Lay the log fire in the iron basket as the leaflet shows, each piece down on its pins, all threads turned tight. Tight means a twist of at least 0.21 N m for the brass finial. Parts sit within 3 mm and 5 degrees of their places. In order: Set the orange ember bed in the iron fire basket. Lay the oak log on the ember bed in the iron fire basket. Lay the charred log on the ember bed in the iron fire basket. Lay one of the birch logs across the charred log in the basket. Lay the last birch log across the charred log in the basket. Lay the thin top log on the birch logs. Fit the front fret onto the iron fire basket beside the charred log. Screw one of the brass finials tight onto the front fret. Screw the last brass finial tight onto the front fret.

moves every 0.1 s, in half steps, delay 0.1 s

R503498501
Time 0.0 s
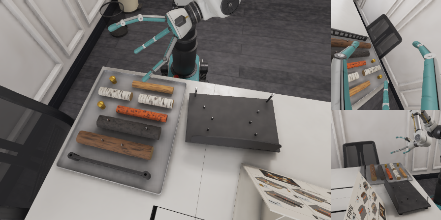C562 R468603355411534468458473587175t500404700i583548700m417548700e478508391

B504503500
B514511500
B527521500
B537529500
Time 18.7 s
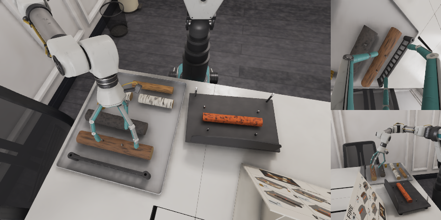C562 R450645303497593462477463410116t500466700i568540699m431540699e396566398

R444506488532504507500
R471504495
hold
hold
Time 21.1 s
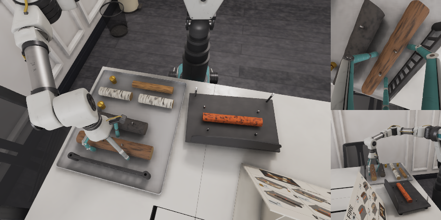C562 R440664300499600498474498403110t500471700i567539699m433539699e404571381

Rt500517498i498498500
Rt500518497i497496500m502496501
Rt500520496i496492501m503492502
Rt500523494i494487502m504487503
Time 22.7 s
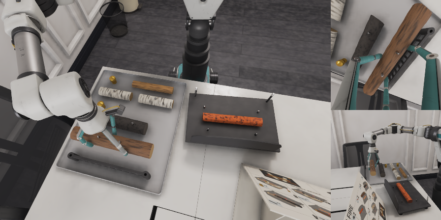C562 R444646300500600498475498403101t500481702i565540699m435539700e405565382

R620412514500498500500
R633428515501496502500
R641444514500496500500
R645456515500496500500e559472441
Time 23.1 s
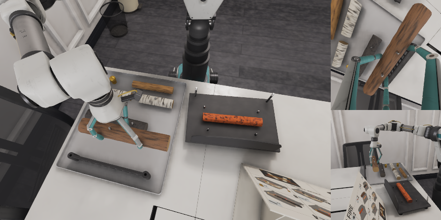C562 R461632302499600498476498403101t500481702i565540699m435539700e410558376

R647468514500496500500
R650476515500496500500
R650486517500494500500
R650490517
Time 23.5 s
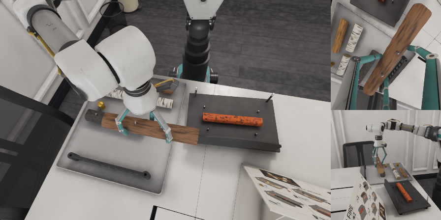C562 R483626303499600498478498402101t500481702i565540699m435539700e420554366

R650494517499494498500e588490439
R650496515e593490441
R652498515499496498500e598492444
R652500515499496498500e604494446
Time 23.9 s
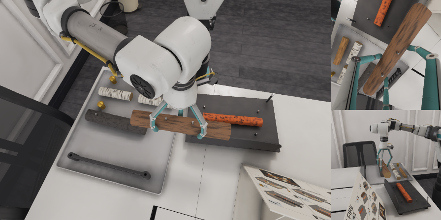C562 R509626305499600498481498402101t500481702i565540699m435539700e437551354

R650506515500496500500
R648516516500496500500
R643532515
R635552516497496499500
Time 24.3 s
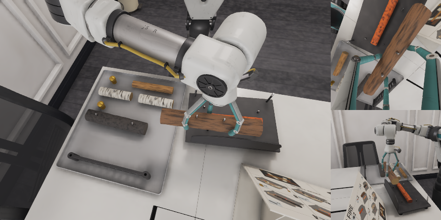C562 R532628307499600499483498401101t500481702i565540699m435539700e455552346

R616576514
R590592511
R561592508499498498500
R535582506
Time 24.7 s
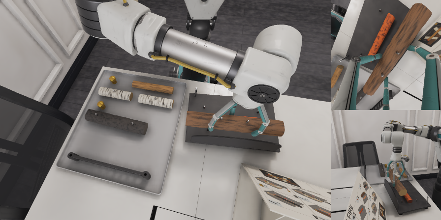C562 R549640309499600498484498401101t500481702i565540699m435539700e468559341

R518560505
R507542502
R503524503
hold
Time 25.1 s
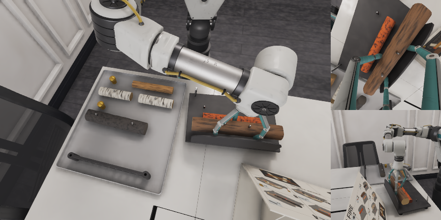C562 R552650309500600498485498401101t500481702i565540699m435539700e470564340

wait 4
R503496501
hold
hold
R504502505499500503500
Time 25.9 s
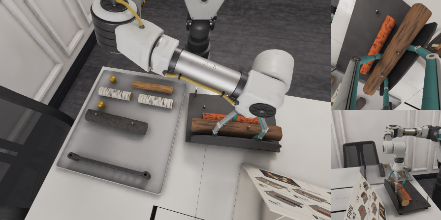C562 R552651309500600498485498401101t500481702i565540699m435539700e470564340

R504508507497498503500
R503514510
R502518506
R501518504
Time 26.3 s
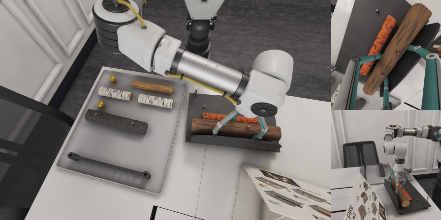C562 R553653310499600497486497401101t500481702i565540699m435539700e470564340

R503518503
R503516501
R503512501
R501506502
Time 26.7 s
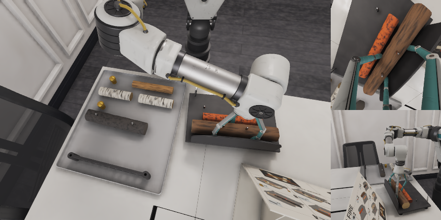C562 R553656310499600497486497401101t500481702i564540699m435539700e471566340

hold
Rt500510496i499495500m502497500
Rt500515493i499493500m503495499
Rt500518493i498489500m504492499
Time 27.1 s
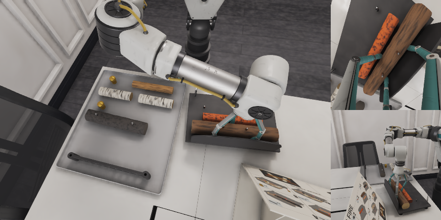C562 R553657310499600497486497401102t500481701i565541699m435540699e471566340

Rt500523492i497485501m505488500
Rt500505495i501484501m500488501
Rt500497496i504483502m497487503
Rt500491496i506483502m495485504
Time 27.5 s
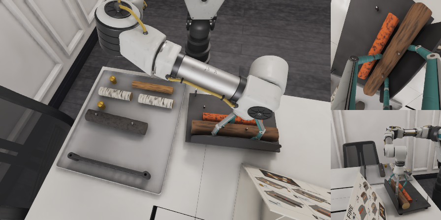C562 R552657309499600497485497401103t500479698i566538699m435539699e470567340

Rt500488499i507486502m495488503
Rt500487502i507492500m493494501
R506500511t500495504i506498498m492500498
hold
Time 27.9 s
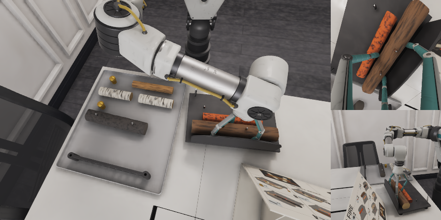C562 R552656308499600496485496401111t500471696i571533701m430533702e470566340

Ri495508498m505507497
Ri490511499m507512497
Ri487513498m509510497
R504506507i499501500m501500500
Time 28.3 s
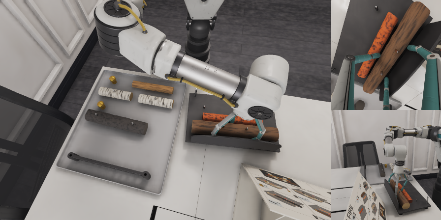C562 R552656309499600497486497401109t500474698i562546699m435545698e471566340

Ri505495501m498495502
Ri507492502m497495502
Ri503496501m499497501
hold
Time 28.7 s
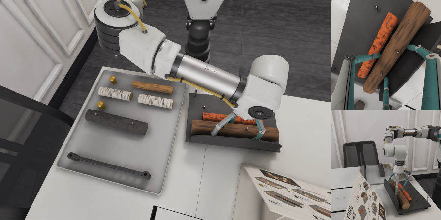C562 R552656309499600497486497401109t500475698i568540700m433540700e471566340

R504500505t500476502i498499500m502498500
R504474507498500501500i494497500m507496500e501478502
R503446510494500500500i491495500m510494500
R491426518481500500500i491495500m510494500
R474422517466500498500t500494500i491495500m510494500
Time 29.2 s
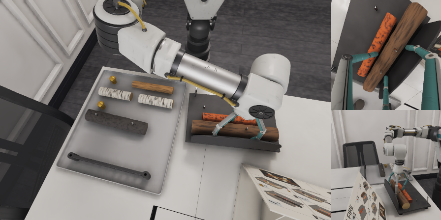C562 R552653309499600496486496401111t500456700i562536700m439535700e471564340

R452434513456500495500i490494500m510494500
R437448514450500495500i490494500m510494500
R425462513450500495500i490494500m504497500
R417470510448500495500i496498500m504497500
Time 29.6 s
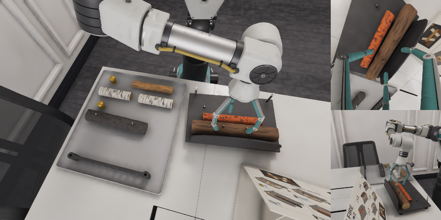C562 R547643310501597476485476404095t500451700i549528700m452527700e461553344

R412478507450500495500i500500499m501500500
R406482502450502495500t500507499i493496499m509495499
R401488500450502495500t500500499i498499500m502499500
R396490495449500493500t500498500
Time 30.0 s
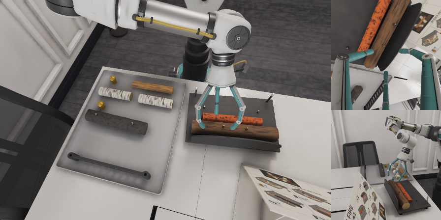C562 R531638309503585448484449416081t500455699i542524699m459523699e444546352

R387494496449500493500
R381496496449500493500e385524566
R370498501456500493500e374532586
R363498506465500494500e364532608
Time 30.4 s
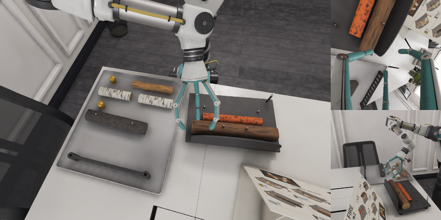C562 R516637307506570429482431430086t500451699i543525700m458524700e431547359

R358496516477500495500e355526636
R357496525491502497500e359526658
R357498531507504502500e370532673
R360498536523508505500e392530675
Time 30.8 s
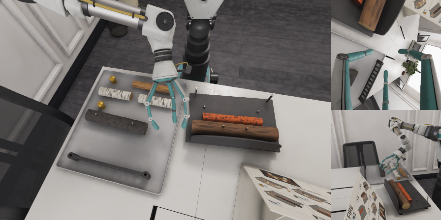C562 R494636307508558419479422441086t500451699i543525700m458524700e410551378

R364500541532510509500e410534671
R368500546537512509500e428544657
R370502548538512509500e448544640
R370508548539514511500e460546620
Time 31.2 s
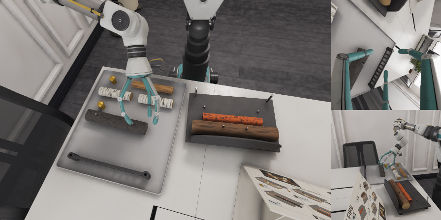C562 R471637314502569428479429432086t500451699i543525700m458524700e395556403

R372520541540514513500
R376532533540516514500
R398546522536514514500
R425552515531514513500
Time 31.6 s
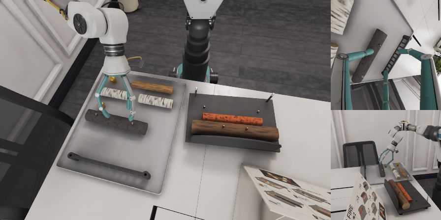C562 R450640321493582444477444421086t500451699i543525700m458524700e390562419

R457542510
R480524504
hold
R499500503
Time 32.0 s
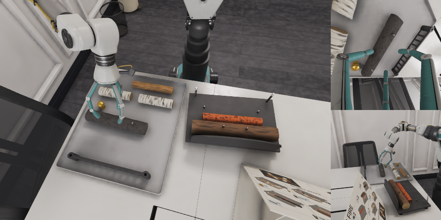C562 R440648324486589456475454415086t500451699i543525700m458524700e390563418

hold
hold
hold
R496510489511500496500
R491524478523500493500
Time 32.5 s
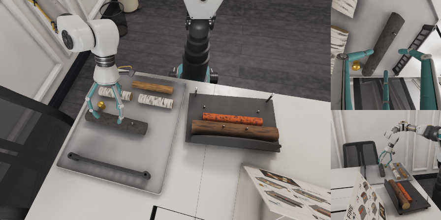C562 R439648324485589456475454415086t500451699i543525700m458524700e390563418

R490542474532500488500
R493554479534500487500
R496556489524500490500
R501554496
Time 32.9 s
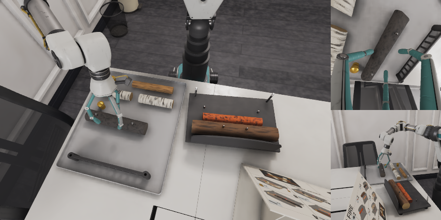C562 R438655322490595471473469409086t500451699i543525700m458524700e392561411

R503544501
R503532503
R503520503
R503508501
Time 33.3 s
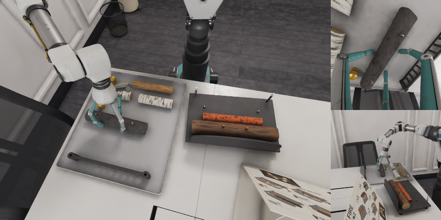C562 R438663322492596475472473408086t500451699i543525700m458524700e393563406

hold
hold
hold
Rt500519500i496497500m504498500
hold
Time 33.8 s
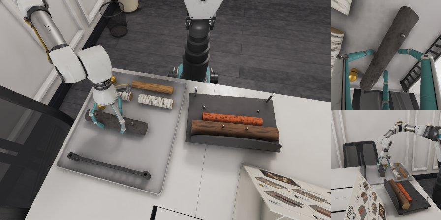C562 R438663321492596474472473408085t500452699i543525700m458524700e393563406

Rt500515500
Rt500517499i497497500m502497500
Rt500521497i495495500m503494500
Rt500524495i493491499m505490499
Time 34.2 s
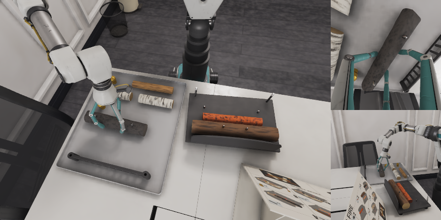C562 R438664321492596475472473408074t500468701i540527700m460527700e393563406

Rt500526493i492486498m506485498
Rt500525493i491481497m507481497
Ri491476496m509477496
hold
